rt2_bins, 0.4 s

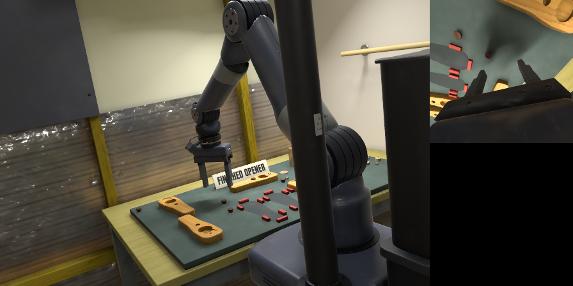R 517 37 74, 0 -1 -100, 80 60 0, 72. Base. Camera -515 540 437, 88 -44 -20, -47 -87 -15

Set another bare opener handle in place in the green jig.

0 154 183 128 129 129 229 88 128 128 128
